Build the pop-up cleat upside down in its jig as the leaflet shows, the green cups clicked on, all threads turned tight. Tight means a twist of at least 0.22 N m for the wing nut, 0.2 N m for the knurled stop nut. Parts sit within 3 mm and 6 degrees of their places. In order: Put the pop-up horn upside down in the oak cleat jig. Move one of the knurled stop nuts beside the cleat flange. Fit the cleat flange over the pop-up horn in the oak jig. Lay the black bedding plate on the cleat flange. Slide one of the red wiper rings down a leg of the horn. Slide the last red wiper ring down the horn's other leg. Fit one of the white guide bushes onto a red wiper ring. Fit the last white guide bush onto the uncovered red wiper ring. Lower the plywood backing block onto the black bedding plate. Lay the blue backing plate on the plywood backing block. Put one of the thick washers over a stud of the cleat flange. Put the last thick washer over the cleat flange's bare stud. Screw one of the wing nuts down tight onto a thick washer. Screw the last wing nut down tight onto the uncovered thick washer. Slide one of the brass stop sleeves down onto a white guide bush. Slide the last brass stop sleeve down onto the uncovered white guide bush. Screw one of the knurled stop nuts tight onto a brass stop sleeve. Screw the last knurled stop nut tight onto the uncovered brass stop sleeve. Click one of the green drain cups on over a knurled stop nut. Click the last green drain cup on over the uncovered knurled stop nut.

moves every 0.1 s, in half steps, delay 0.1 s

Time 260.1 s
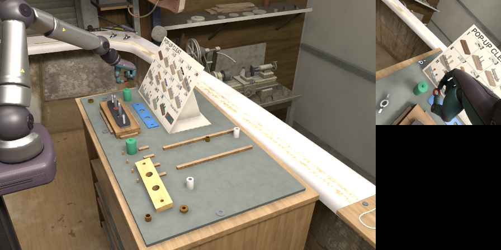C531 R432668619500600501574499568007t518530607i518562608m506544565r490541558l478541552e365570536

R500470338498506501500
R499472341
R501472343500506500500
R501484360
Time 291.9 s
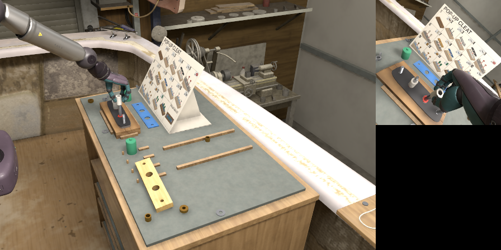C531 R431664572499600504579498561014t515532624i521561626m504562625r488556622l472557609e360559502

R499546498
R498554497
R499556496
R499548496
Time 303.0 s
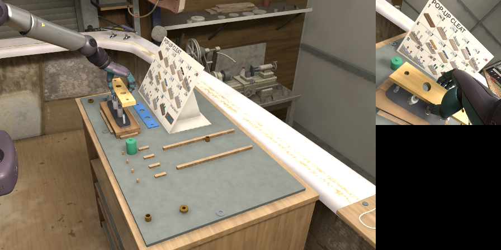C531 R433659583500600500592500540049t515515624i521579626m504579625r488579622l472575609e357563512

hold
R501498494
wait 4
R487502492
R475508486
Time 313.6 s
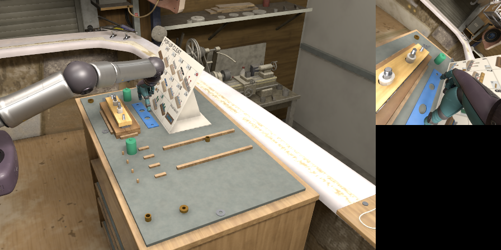C531 R455680592500600499459500591071t515488623i515606624m506543575r490540567l479538562e419608498

Rl500500499
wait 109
R499496496t500515502i500485502
R499498496t500517499i499483499
R498516497t500515497i500486496
R498536497t500510490i500493492
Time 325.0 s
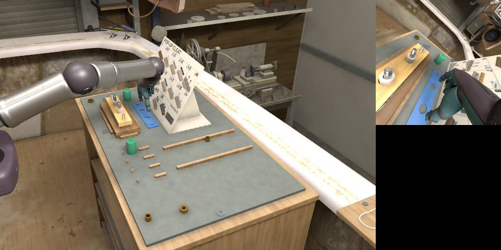C531 R455680592500600499459500591052t515500624i515592625m506543574r490540566l479539560e419608498

R499538498t500504494i500496492
Rt500503494i500497494
Rt500503498i500498500
R498500497t498501498i500499499
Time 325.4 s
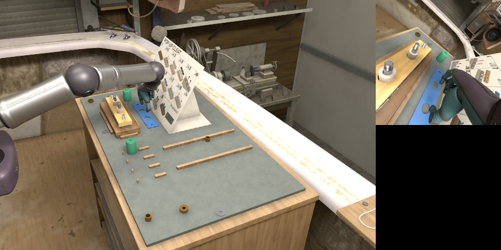C531 R455685592500600499459500591039t515510616i515583615m506543574r490540566l479539560e420611498

Rt500500499
hold
R499502496t501500499
R498518497502498499500
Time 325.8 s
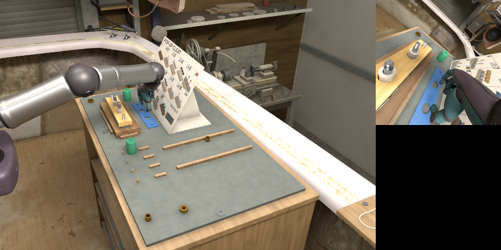C531 R455685592500600499459500591037t515511614i515582614m506543574r490540566l479539560e420611498

R498538497
R496546498
R499544496
R503530483
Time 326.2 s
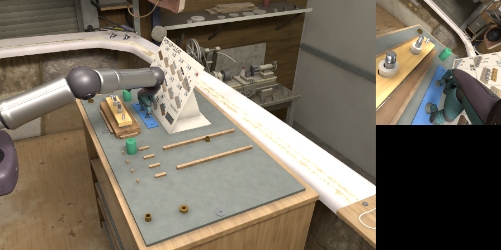C531 R454689592500600500458500591036t515511613i515582614m506543574r490540566l479539560e421613498

R508518467
R515506449
R517500435
R519500429t500499500
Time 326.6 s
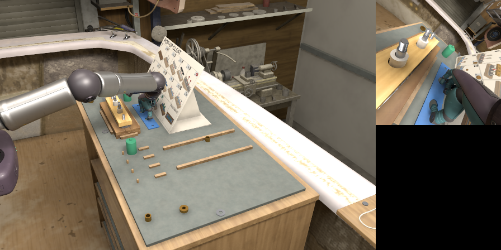C531 R456693587500600500458500591037t515511613i515583614m506543574r490540566l479539560e422614496

R520500426
R520500426
R521500425
R521500425
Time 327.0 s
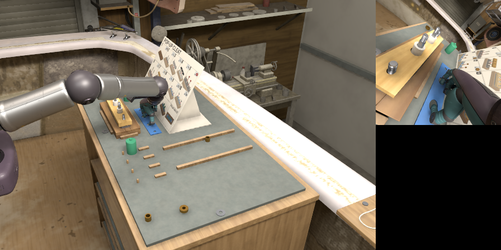C531 R459693576500600500458500591037t515511613i515583614m506543574r490540566l479539560e423611487

R521500425t500499501
R520500426
R520500426
R518502424
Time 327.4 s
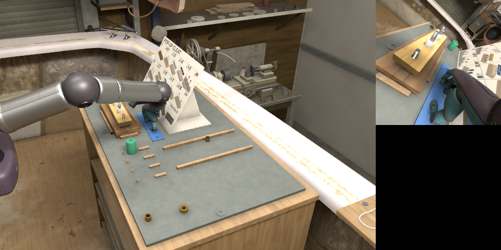C531 R462693565501600500458500591037t515511613i515583614m506543574r490540566l479539560e424609479

R520500426t501499500e505502446
R516496441e503502458
R511490457
R505478479
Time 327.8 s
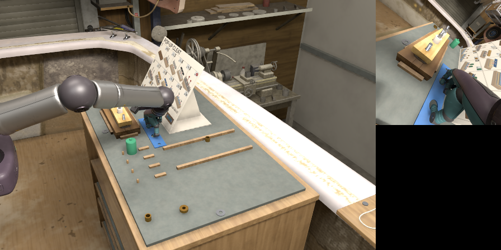C531 R465693554500600500458500591037t515511613i515583614m506543574r490540566l479539560e425608470

R500466490
R498468497
hold
hold
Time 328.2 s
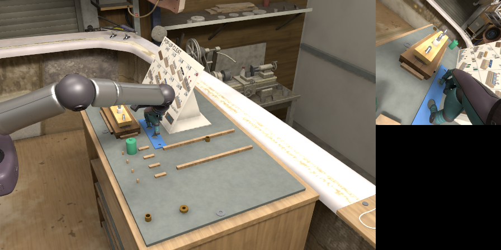C531 R466689552500600500458500591037t515511613i515582614m506543574r490540566l479539560e424606468

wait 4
R498500501
hold
hold
hold
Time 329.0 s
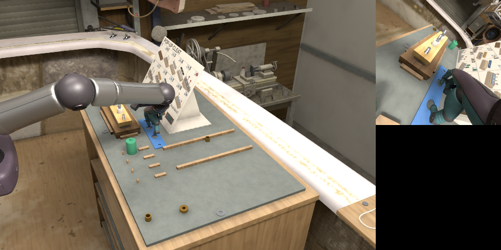C531 R465689553500600500458500591037t515511613i515582614m506543574r490540566l479539560e424606468

hold
R499510508500506500500
R497520517500510500500
R497528517500510500500
R497528510
R498520497500502500500
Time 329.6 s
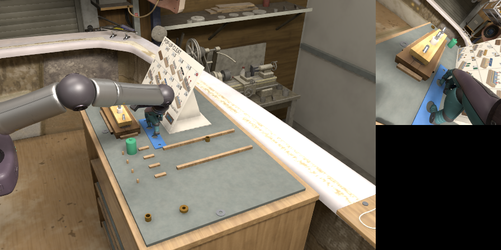C531 R465691555500600500462500592037t515511613i515582614m506543574r490540566l479539560e424607470

R496510488500496500500
R496502481500494500500
R495502479500492500500
R496496485
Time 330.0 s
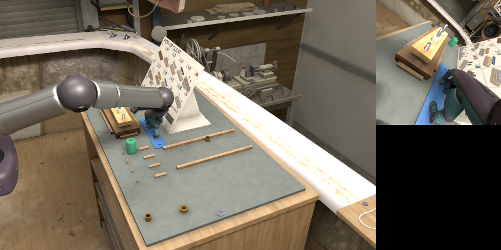C531 R465693554500600500461500592037t515511613i515583614m506543574r490540566l479539560e425608469

R497490492
R499476498500498500500
R499464498
R499466498
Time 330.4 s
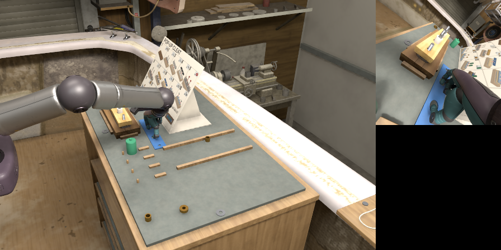C531 R465692553500600500459500591037t515511613i515582614m506543574r490540566l479539560e424607468

hold
hold
hold
hold
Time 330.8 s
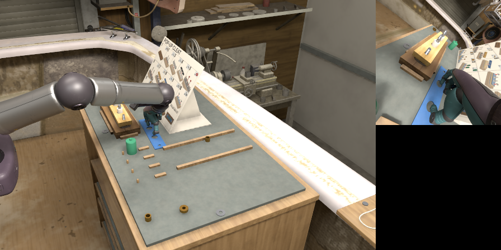C531 R465688552500600500459500591037t515511613i515582614m506543574r490540566l479539560e424605468

R499488498500512500500t500503496i500498496
R499478498500524500500t500504500i500497500
R500474497500544500500t500502497i500499497
R499476496500558500500t500503500i501497500
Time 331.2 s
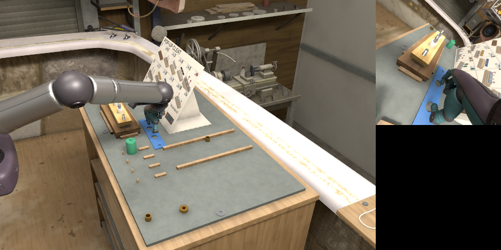C531 R465687553500600500465500594033t515513612i515580613m506543574r490540566l479539560e423603468

R500482497500568500500t500500498i500500498
R500486497500572500500t500499499
R500490497502574499500
R499490496502574499500
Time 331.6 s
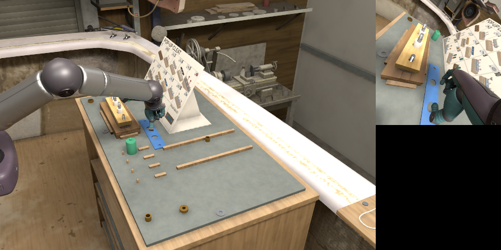C531 R465684552500600499500501600033t515514610i515580611m506543574r490540566l479539560e418594465

R499492496500576500500
R499492496500576500500
R500494497500576500500
R500494497499574498500
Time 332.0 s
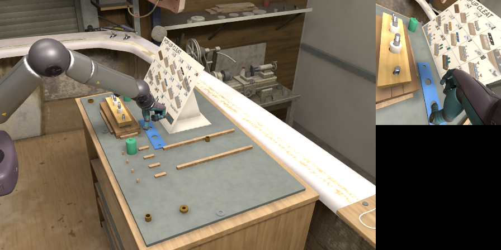C531 R465683552499600500540501591033t515513610i515580611m506543574r490540566l479539560e410582470

R502496496499574498500
R502496496499574498500
R502498496500574497500
R502500496500572497500
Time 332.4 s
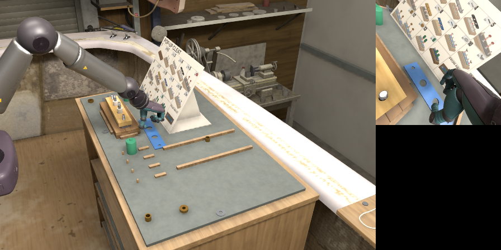C531 R466683551499600499573501568033t515513610i515580611m506543574r490540566l479539560e399573486

R502504496500562497500
R500510497500550497500
R500510497499532498500
hold
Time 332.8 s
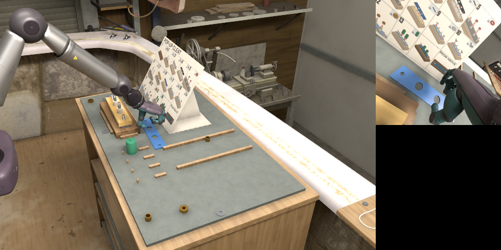C531 R466685551500600500591500541033t515513610i515580611m506543574r490540566l479539560e385572507

R500502497
hold
hold
hold
R499514498
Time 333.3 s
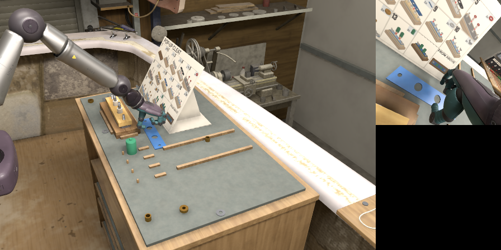C531 R466685551500600500593500536033t515513610i515580611m506543574r490540566l479539560e382573512

R499530498
R499544498
R499548498
R498540497
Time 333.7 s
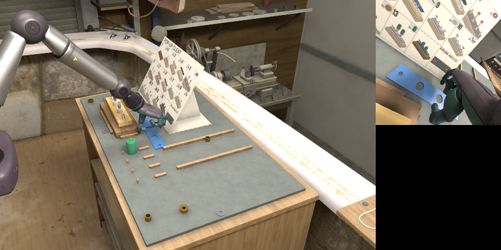C531 R466689551500600500593500537033t515513610i515580611m506543574r490540566l479539560e384575513

R498530497
R499518496
hold
hold
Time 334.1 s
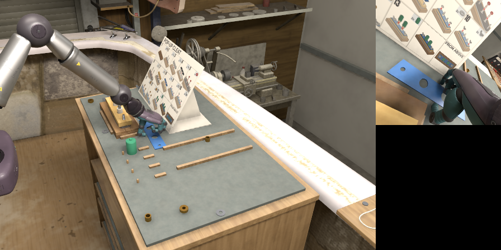C531 R466694551500600500593500537033t515513610i515580610m506543574r490540566l479539560e386578515

Ri500501500
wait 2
Rt501506497i501496498
hold
Ri501496498
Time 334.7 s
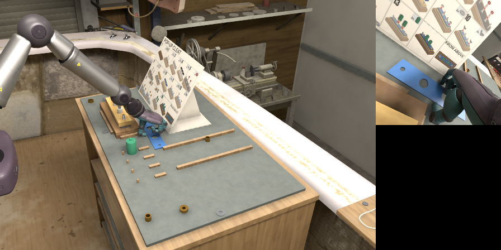C531 R466695551500600500593500537031t516515609i516579609m506543574r490540566l479539560e386578515

Rt500500499i501495499
Rt500502499i500497499
Rt500504499i500496499m500500498r500501498l500501498
R499494498t500505499m500500497
R499486498i501495499r500500497l501500498
R499466498t500505499m500500497r500500497l500500498
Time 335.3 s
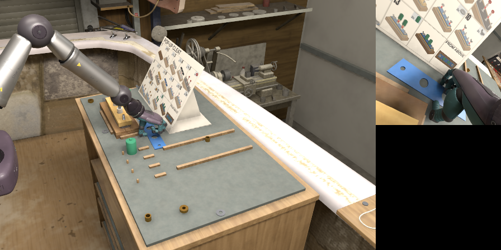C531 R466695551500600500593500537026t516518607i516576608m506543572r490541564l478540558e386578515

R499442498i501494498l500500498
R496414501t500506499i501493498m500500497r500501498l500501498
R489394506
R469388523t500508498i501492498m500501498r500501498l500501498
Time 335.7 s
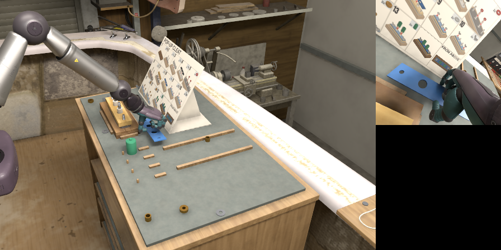C531 R466688551500600500593500536026t516518607i516576608m506543569r490541561l478540556e383575513

R443394544
R415412570500498500500t501510497i501491497m500501498r499501498l500500498
R395430587500496500500
R383442597t500511497i501489496m500500498r500501498l500500499
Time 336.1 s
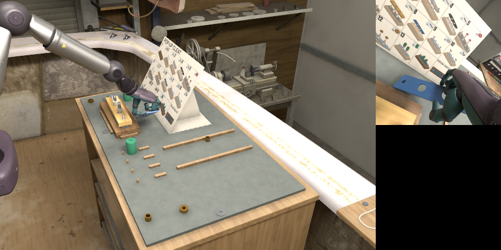C531 R459672557500600500593500537026t517519607i516576608m506544567r490542559l478541554e371567512

R378450600
R388464590500498500500t500512497i502488496m500500498l500501499
R411488571
R441506544
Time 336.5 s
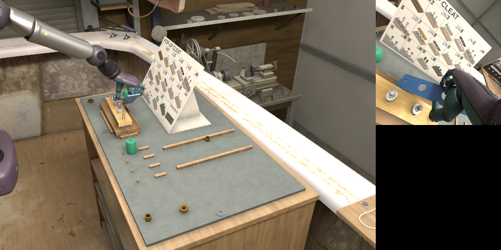C531 R441664573500600500592500538026t518519607i516576608m506545565r490543557l478541552e354566517

R468510524t498512496m500500499r500500499l501500499
R484504509501498502500t499509497i501491497
R496502501t501506499i501495500
R499500498t501496503i500500504m500499511r500498510l500498508
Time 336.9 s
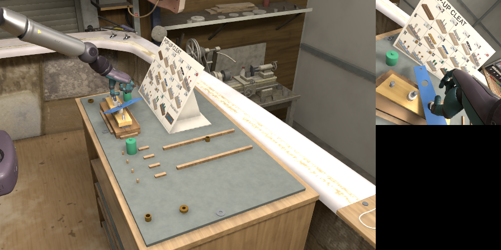C531 R434665579500600500592500539009t517531604i518564604m506545563r490543557l478542551e349567520

Rt500497503i499499504
Rt500499502i500498502
Rt500503500i500495500
Rt500505500i501495500
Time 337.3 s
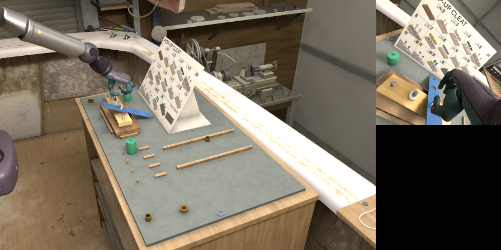C531 R434665580500600500592500539008t517530607i518562608m506543573r490541566l478539559e350567520

Rt500505500i501495500
Ri501495500
Ri500495500
Rt500502500i500495500
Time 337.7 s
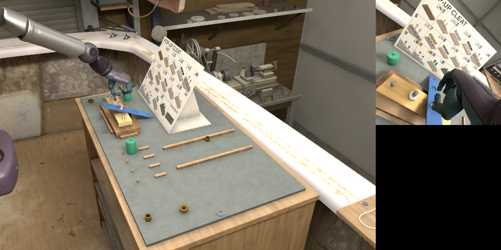C531 R434665580500600500592500539000t518535607i519556608m506543574r490541566l478539559e350567520

Rt500502500
R498488497t499490500i498515500
R498468497t499483500i498521499
R495444494i498519499
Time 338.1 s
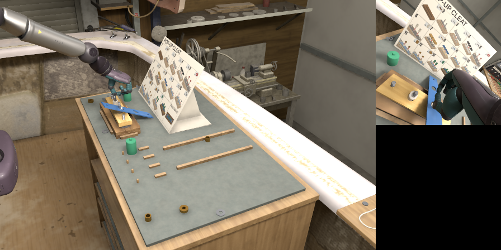C531 R434665579500600500592500539000t517535607i519556608m506544574r490541566l478539559e350567519

R487424490t500491500
R470418480
R451424467
R435440459
